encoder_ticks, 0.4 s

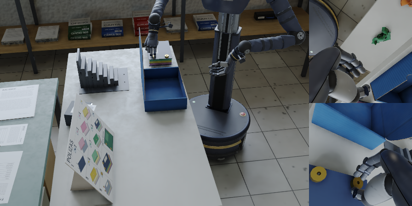R joints -43 39 15 125 39 -46 -1, 311 -351 868, 0 0 -100, 98 21 0, 19, tips 15 29 124, 24 62 125, 7 63 126, -10 41 56, -22 42 51. L joints 8 42 -47 118 48 -52 157, 389 41 905, 33 -92 -21, 7 -20 98, 24, tips 15 -28 124, 21 -66 125, 4 -66 125, -12 -67 122, -28 -69 109. Torso joints 815. Base. Camera 2096 474 2046, -71 -33 -62, -41 91 -2
1556,2491,2214,3470,2489,1525,2041,19,15,29,124,24,62,125,7,63,126,-10,41,56,-22,42,51,2141,2523,1514,3389,2600,1459,3833,24,15,-28,124,21,-66,125,4,-66,125,-12,-67,122,-28,-69,109,815,0,0,2048

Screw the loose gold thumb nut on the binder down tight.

1640,2205,2219,3532,2128,1336,2295,3,17,41,121,22,54,123,6,54,122,-11,43,56,-21,42,51,2141,2522,1514,3390,2596,1458,3835,24,15,-27,124,21,-66,125,4,-66,125,-12,-67,122,-28,-69,109,815,0,0,2048
